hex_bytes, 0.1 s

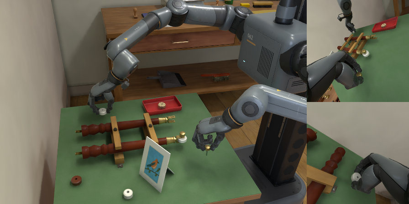R -199 659 938, -1 100 0, -100 -1 -3, 24, tips 17 24 123, 25 65 124, 6 65 124, -13 40 63. L 176 637 709, 0 100 0, 94 0 -33, 11, tips 17 -32 123, 25 -60 124, 6 -60 124, -14 -43 56. Base. Camera 1422, 0 55 83, 100 0 0

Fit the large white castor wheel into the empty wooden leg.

80976575F80180189CE66800800800800800800800800800800800800800800800800800800FFF800800800800800800800800800800800800800800800
